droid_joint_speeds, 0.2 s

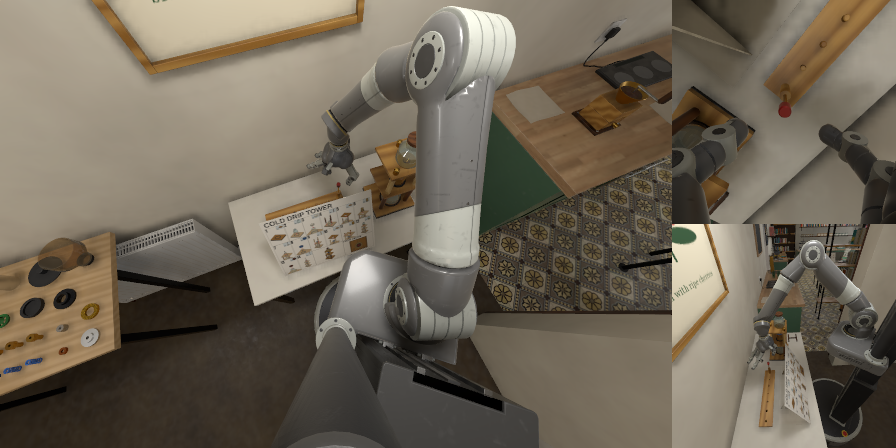R joints -19 43 21 106 -36 42 -29, 489 310 217, -1 -1 -100, 27 96 -1, 71, tips 0 -48 176, 30 122 159, 0 46 178, -30 123 158. Torso joints 892. Base. Head 17 69. Camera -6 173 995, 35 10 -93, 29 -96 0

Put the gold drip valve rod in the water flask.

[-0.08, 0.20, -0.09, -0.05, -0.04, -0.18, 0.13, 0.53, 0.000, 0.000, 0.000, 0.000, 0.000, 0.000, 0.000, 0.000, 0.000, 0.000, 0.000, 0.000, 0.000, 0.000, 0.000, 0.00, 0.00, 0.00]
